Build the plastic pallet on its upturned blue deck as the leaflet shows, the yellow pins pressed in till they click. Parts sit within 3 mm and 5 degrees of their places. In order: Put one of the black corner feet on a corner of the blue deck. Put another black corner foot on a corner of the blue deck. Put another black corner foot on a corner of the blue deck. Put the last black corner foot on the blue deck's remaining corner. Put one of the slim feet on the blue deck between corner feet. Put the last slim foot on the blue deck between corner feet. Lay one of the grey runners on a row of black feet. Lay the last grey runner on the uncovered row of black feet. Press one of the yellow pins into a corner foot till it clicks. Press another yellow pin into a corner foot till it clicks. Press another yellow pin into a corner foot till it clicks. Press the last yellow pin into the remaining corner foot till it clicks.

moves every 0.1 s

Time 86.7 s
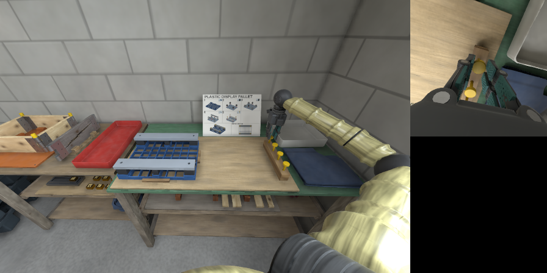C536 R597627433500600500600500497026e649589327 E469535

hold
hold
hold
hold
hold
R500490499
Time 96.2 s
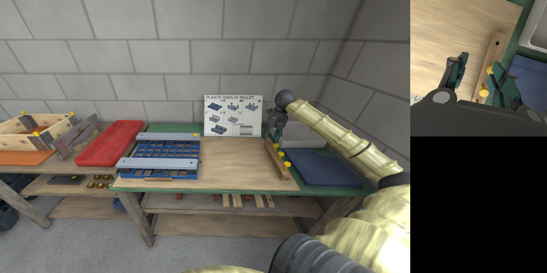C535 R592618419500600509600500497052e656600320 E469535

R528497492491500500500e504495494
R515497496494500499500e504488497
R504497497
hold
hold
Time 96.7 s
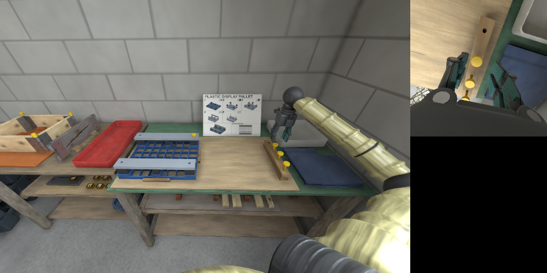C536 R598618415500600500600500497052e653598316 E469535

hold
hold
R495497498
R494497497
R494498497
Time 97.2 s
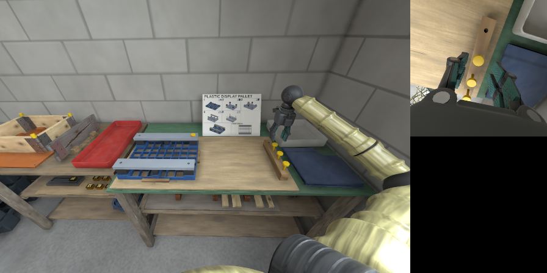C536 R595617414500600500600500497052e652598316 E469535

hold
hold
hold
hold
R500511500
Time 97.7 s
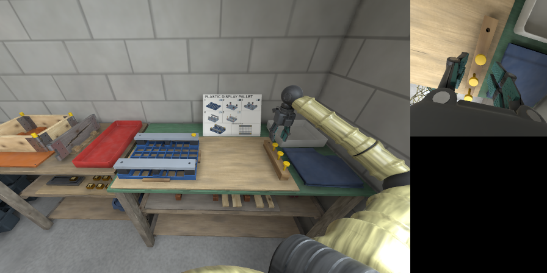C536 R595616414500600500600500497052e654598317 E469535

R500521500
R501524501
R501520501
R501514500
R501508500
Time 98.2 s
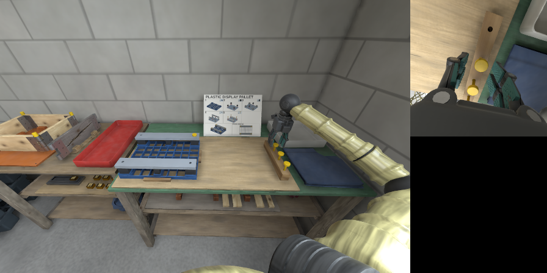C535 R597626415500600500600500497052e656600316 E469535

R500503500
hold
R499500499500500500469
hold
hold
